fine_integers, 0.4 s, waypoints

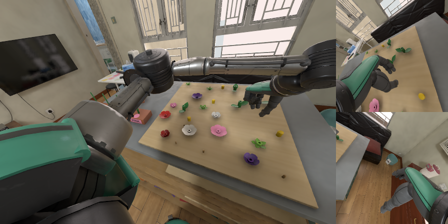R 482 -323 1134, 0 0 -100, 100 0 0, 96, tips 15 -12 123, 21 106 124, 4 106 125, -13 107 122, -28 104 102. L 588 82 921, 4 3 -100, -75 -65 -4, 26, tips 15 -27 124, 24 -67 125, 7 -67 125, -10 -41 66, -21 -39 59. Base. Head 45 30. Camera 165 64 1216, 49 61 -62, 69 -71 -16
48214,-32284,113393,-22206,-22208,5,9600,1494,-1202,12307,2111,10563,12425,394,10632,12533,-1255,10667,12163,-2814,10435,10223,58794,8248,92121,-28226,12881,-331,2573,1513,-2675,12444,2356,-6749,12545,658,-6747,12525,-964,-4070,6612,-2122,-3907,5914,0,0,0,7839,5181

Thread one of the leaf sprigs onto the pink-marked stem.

48213,-32280,113402,-22203,-22215,1,9600,1492,-1200,12307,2112,10562,12425,393,10631,12533,-1256,10666,12164,-2815,10434,10224,65175,15806,92045,-29400,9859,-260,2554,1525,-2651,12448,2356,-6775,12544,679,-6696,12541,-968,-4078,6629,-2106,-3905,5897,-1,-3,-2,7833,5181
